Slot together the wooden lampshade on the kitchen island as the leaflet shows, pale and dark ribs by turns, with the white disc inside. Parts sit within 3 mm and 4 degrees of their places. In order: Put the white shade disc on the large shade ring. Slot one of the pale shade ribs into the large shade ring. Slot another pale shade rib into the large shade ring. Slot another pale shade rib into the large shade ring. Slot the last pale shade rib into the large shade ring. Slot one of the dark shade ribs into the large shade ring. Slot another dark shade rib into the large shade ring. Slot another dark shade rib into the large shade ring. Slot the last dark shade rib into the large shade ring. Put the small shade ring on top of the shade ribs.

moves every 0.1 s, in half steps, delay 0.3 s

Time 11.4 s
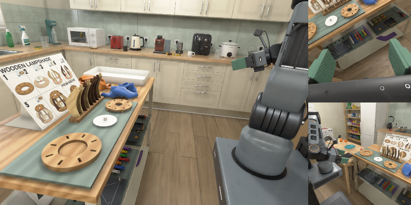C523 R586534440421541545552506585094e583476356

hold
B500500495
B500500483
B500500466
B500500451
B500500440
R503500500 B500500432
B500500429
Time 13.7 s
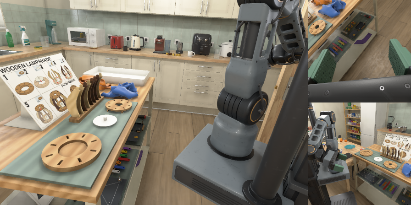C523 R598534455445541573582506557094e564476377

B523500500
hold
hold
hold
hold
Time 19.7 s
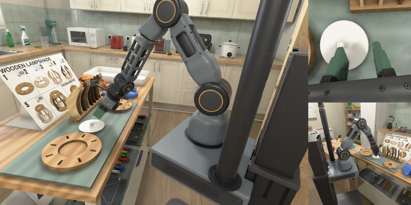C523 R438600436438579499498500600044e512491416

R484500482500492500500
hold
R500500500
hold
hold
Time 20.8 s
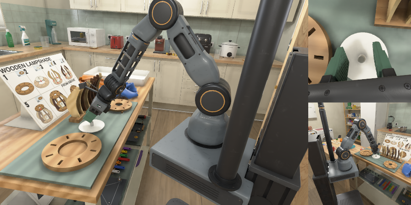C523 R431599427439579493488500599044e509492413

R500518500
R499534501
R497534500
R500522500
R501510499
R501504501
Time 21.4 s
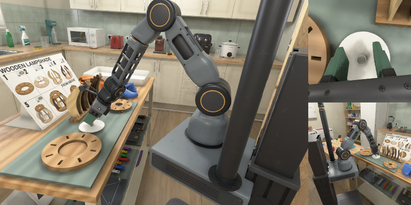C523 R431603427439579493488500599044e506494414

hold
R500500500500500500460
R500500500500500500460
R500500500500500500460
hold
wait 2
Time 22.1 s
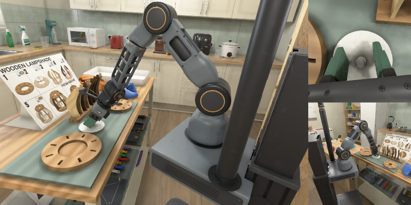C523 R430606427439579493488500599044e504496414

hold
hold
R500500500500500500460
R500500500500500500466
hold
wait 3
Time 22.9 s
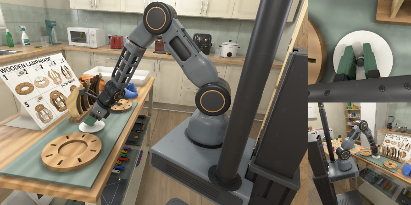C523 R430606427439579493488500599016e504496414

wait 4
R500472497
R499446490499498499500
R498438464500494500500
R495448437500488500500
R491466412500486500500
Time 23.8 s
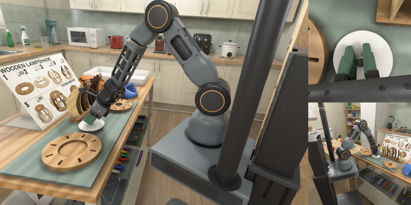C523 R430602427439579493488500599015e506495414

R492486398500484500500
R492500392500482500500
R493506396500482500500
R494510406497482500500
R493514420499482501500
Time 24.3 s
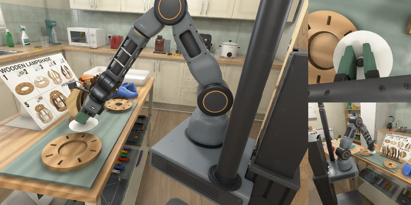C523 R429593409440579487478500598015e512488404

R495522440500480500500
R500526457500480500500
R500518479500486500500
hold
hold
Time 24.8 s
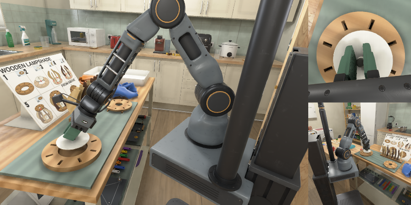C523 R427597385444579476460500592015e508491396

hold
R501502499
R501506499
R501510499
R501512499
R501510499
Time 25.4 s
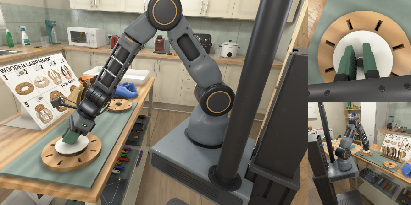C523 R427599383445579473456500590015e506492396

R500510500
R500510500
R501510501
R501510501
R500510500
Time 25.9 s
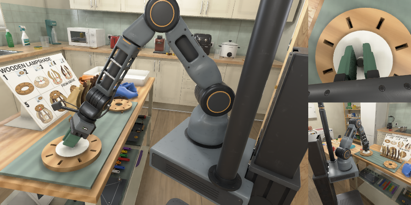C523 R427602382445579473456500590015e504494396

R500500500
hold
hold
hold
hold
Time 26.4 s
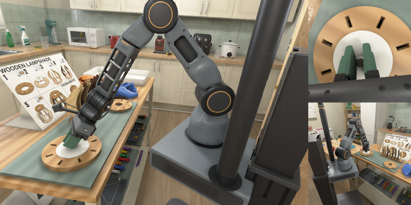C523 R428603382445579473456500590015e503494396

hold
R500500500500500500513
hold
hold
hold
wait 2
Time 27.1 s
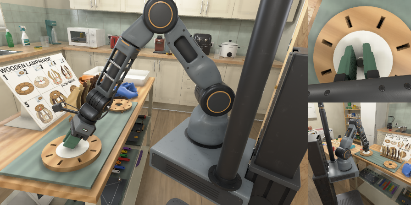C523 R427603382445579473456500590015e503494396

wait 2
R499474501
R498448504500502500497
R497436521500504500500
R492440539500508500500
R484444563499514501500
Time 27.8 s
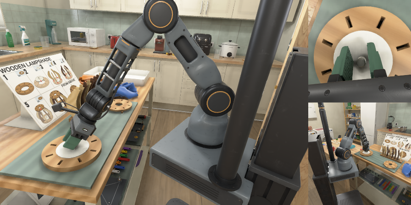C523 R427601382445579473456500590028e504493396

R478446581499518501500
R475446592500520500500
R470446593500522500500
R469444592500522500500
R469442592499522501500
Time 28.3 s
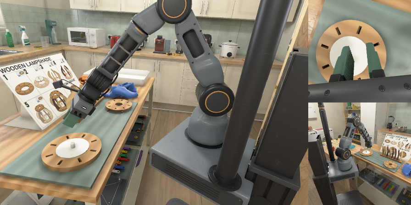C523 R425587393442578477464500593025e513487400

R468442590500524503500
R469444589501526501500
R474448588501530501500
R478458584501532501500
R485482570500530503500
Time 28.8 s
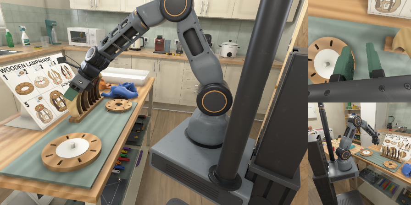C523 R417571418438578488483501599025e516486406

R488504553500526503500
R496510528501516501500
R500504508
hold
hold
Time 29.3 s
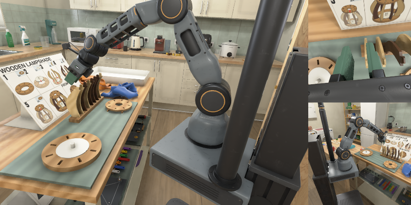C523 R411562440436577507511501599025e514488410

R500510500
R503522500
R503542500
R501554499
R500550500
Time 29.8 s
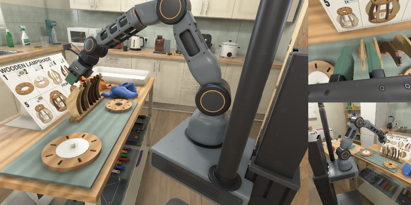C523 R411563441436576509514500599025e514488410

R500534500
R500516500
R501506499
hold
hold
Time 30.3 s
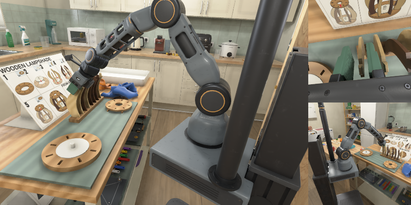C523 R411574441436576509514500599025e510491412

R500500500499500499475
hold
R500500500500500500500
hold
hold
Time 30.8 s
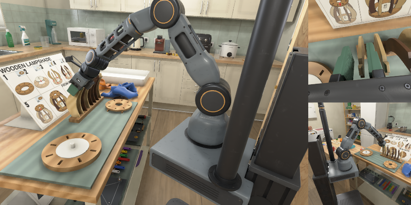C523 R411575441436577509514500599025e510491412

hold
hold
hold
hold
hold
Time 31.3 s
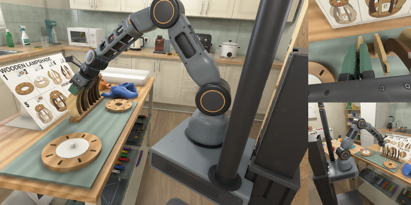C523 R411575441436577509514500599006e510491412

R500470500
R500444497500498500500
R500440476500486500500
R498458453500474500500
R498480438500466500500
R501494432499462501500
R504502432499462501500
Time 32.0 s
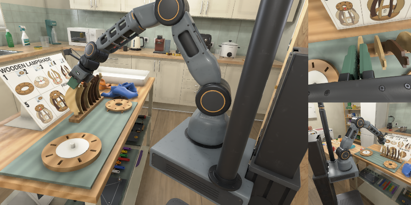C523 R411568440436577508512500599006e513488410

R504502432499464501500
R508504431500464500500
R511504431500462500500
R513502430499462499500
R515502430499462499500
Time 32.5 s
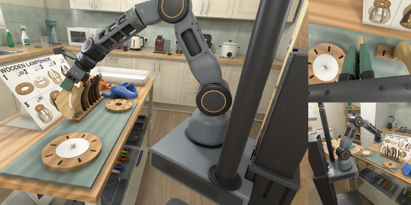C523 R412564421437576485477500597006e515487407

R518502430499462501500
R518500433499462501500
R518500433499464499500
R519500435499464499500
R521498436500462500500
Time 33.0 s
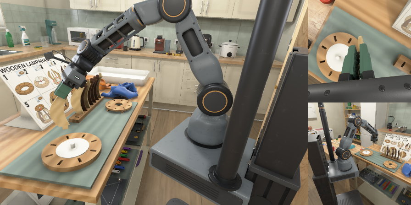C523 R415565403446577465445500584006e515486404

R521496439500462500500
R519498440500464500500
R519498443499464501500
R520496445497462500500
R519496446499462499500
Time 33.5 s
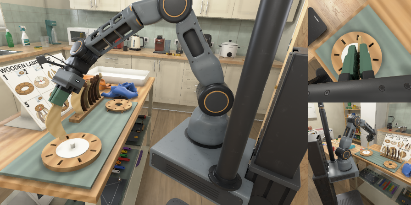C523 R421565385462577449420500560006e514487401

R517500447500462500500
R517506453500466500500
R513518464500472500500
R508528476500480500500
R503520489
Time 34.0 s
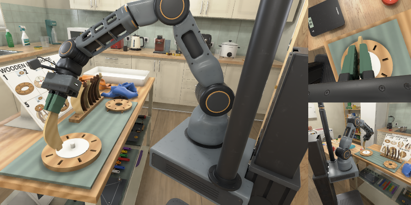C523 R425564371479577439405500532006e511489397

R503506497
R503500500
hold
hold
R500504500
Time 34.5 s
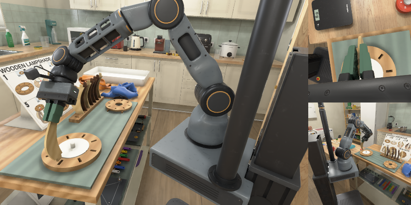C523 R428569364491577436401500514006e507491396

R503508500
R503512500
R500510500
R500510500
R500512500
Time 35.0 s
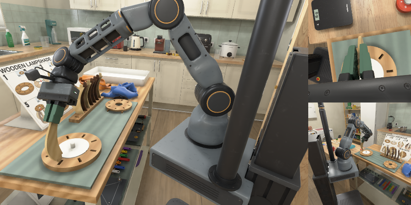C523 R428569364491577436401500514006e507491396

R500512500
R500510500
R500512500
R500512500
R500512500
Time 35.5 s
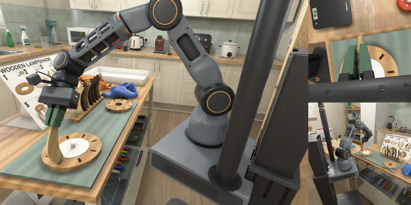C523 R428573364491577437401500514006e506492396

R500510500
R501510501
R500500500
hold
hold
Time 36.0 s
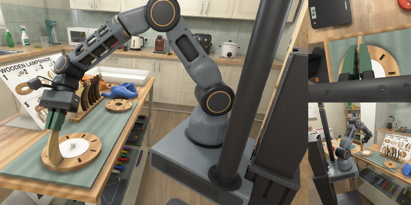C523 R428575364491577437401500514006e505493396

hold
hold
hold
R500500500500500500520
hold
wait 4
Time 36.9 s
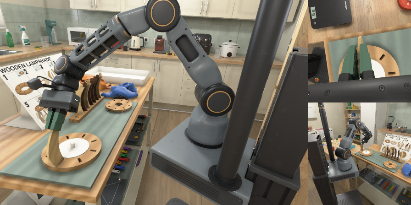C523 R428575364491577437401500514006e505493396

hold
hold
hold
hold
R501470501
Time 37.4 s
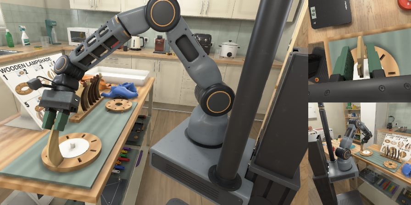C523 R428575364491577437401500514026e505493396

R500440503
R496432517500512500500
R491444532499524499500
R487466546499532499500
R486484553500536500500
R485496559500538500500
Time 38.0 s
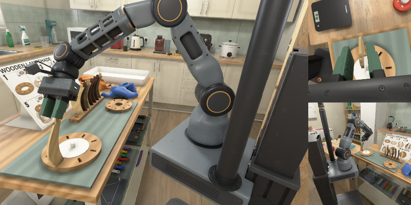C523 R428564366487577437402500520026e509490396

R485498561501538501500
R484500563501538501500
R483500566500538500500
R485502570500538500500
R484500576501538499500
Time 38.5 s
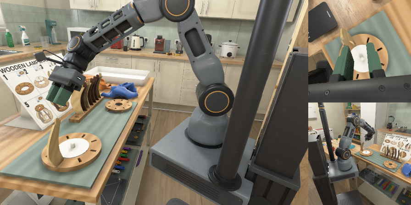C523 R424561380469576443413500549026e515486400

R484500576501538499500
R483498577501538501500
R485500580501538501500
R485498583500538500500
R485500583501538499500
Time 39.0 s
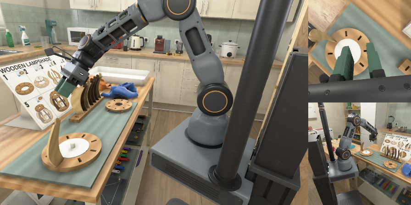C523 R419561401450577459438501578026e518485404

R485500583501538499500
R487500581500538500500
R487500581501538501500
R490502579503538500500
R491502577501538499500
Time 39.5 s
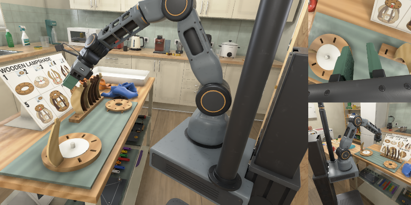C523 R416561421440577477465501594026e518485408

R490508576500538500500
R490518573500538500500
R496538552500528500500
R498556528503516500500
R499562511
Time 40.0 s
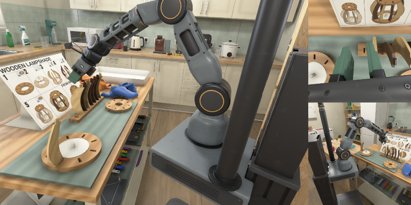C523 R413562444436577502503501600026e515488412

R500550503
R503530500500500500500
hold
hold
hold
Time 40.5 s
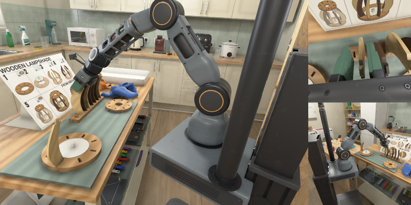C523 R412575450437577509514500599026e510492416

R500500500500500500474
hold
hold
hold
hold
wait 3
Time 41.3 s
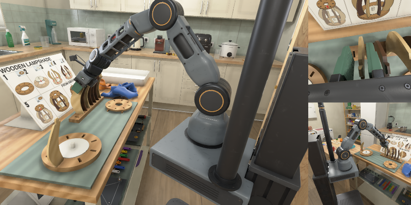C523 R412576450437577509514500599020e509493416

hold
hold
R500470500
R499442496499498501500
R500442479501492507500
R500460457501488513500
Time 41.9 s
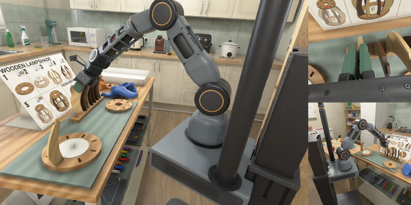C523 R412576450437577509514500599006e509493416

R501480441501490516500
R503494431501496516500
R501502426502500511500
R500504428501504507500
R500504428500508506500
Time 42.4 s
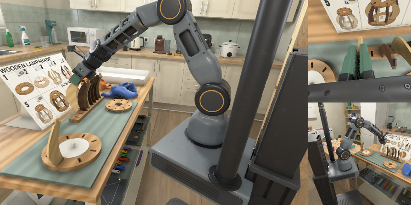C523 R412564444431572505508500600006e515487412

R500502431500508506500
R498500440500506503500
R498500453500506503500
R499500460500506500500
R497498452500506497500
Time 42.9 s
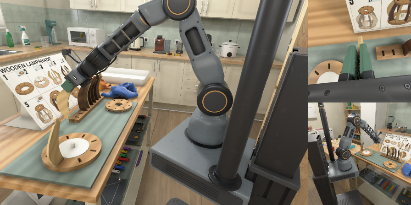C523 R412565423425566509512500599006e518485403

R496496439499508496500e498498477
R494494430499508493500e503508473
R499496421498506489500
R499492418497500487500
R499504426497496487500
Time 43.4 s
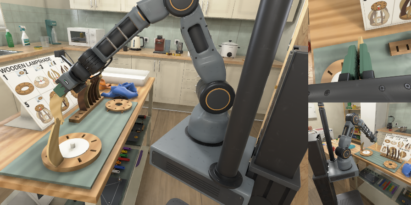C523 R411565410426566513518500598006e517483398

R496514439497492487500
R498526456498490489500
R498528477499492493500
hold
R501502499499498499500
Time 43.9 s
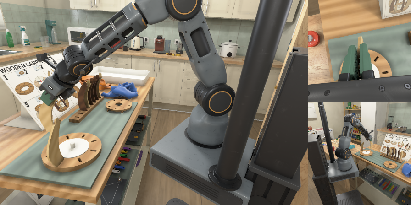C523 R411565390434574512518500598006e516485392

hold
R500500500500500500500
R500502500
R501506501
R503510500
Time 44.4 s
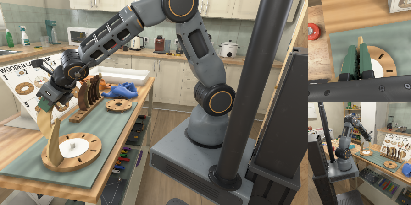C523 R411569387437577508514500599006e514486391

R501512499
R501512499
R500512500
R500512500
R500510500
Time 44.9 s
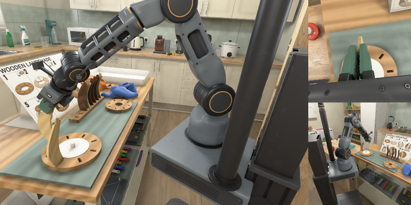C523 R411570387436577509514500599006e513487391

R501512501
R501512501
R501512499
R501512499
R501512499
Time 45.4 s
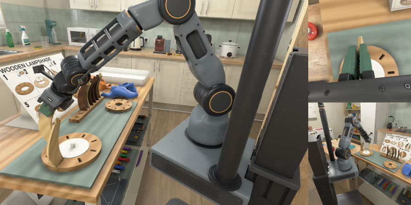C523 R411573387436577509514500599006e512488391

R500512500
R500500500
hold
hold
hold
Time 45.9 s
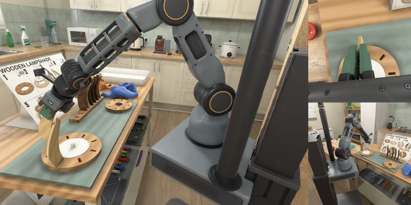C523 R411576387436576509514500599006e511488390

hold
hold
R501500499500500500520
hold
hold
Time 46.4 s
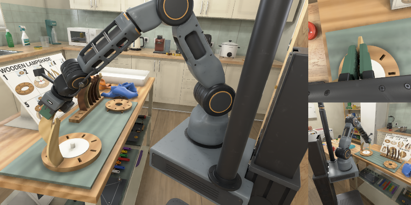C523 R411576387436577509514500599006e511488391

hold
hold
hold
hold
hold
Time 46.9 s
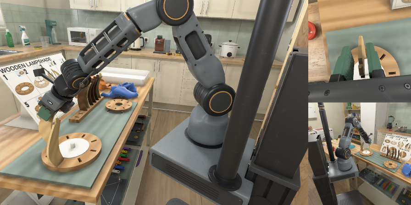C523 R411576387436577509514500599026e511488390

R501470501500502500500
R500440506
R496428517501508507500
R491436535502514514500
R488452559503512519500
R487468579504508520500
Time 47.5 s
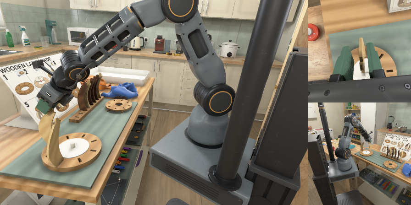C523 R411567387436576510515500599026e514487391

R488484586505502517500
R489492587503498516500
R493498589502494511500
R499504586501490507500
R500506569501490504500
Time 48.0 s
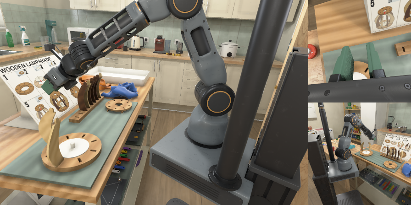C523 R408558406426565517522500598026e518484395

R502506557501492501500
R501504550501494499500
R504504558499492496500
R507508571499490493500
R511510584499492490500
